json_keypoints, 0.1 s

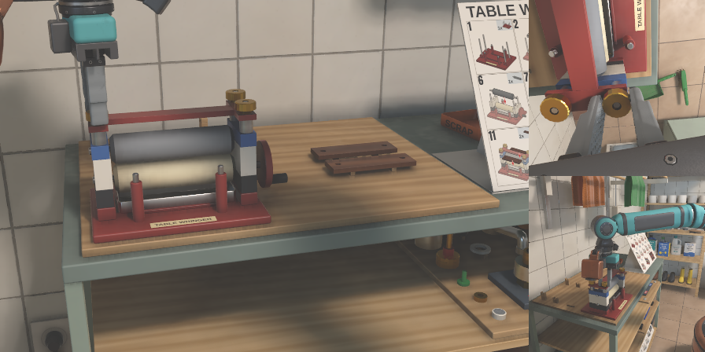R 741 501 928, 0 0 -100, -100 -3 0, 27. Camera -106 592 1149, 88 -32 -35, -35 -94 -1
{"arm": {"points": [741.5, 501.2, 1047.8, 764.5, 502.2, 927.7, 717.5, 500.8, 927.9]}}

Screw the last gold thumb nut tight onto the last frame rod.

{"arm": {"points": [741.5, 500.9, 1047.1, 758.0, 489.4, 927.0, 724.4, 513.1, 927.2]}}
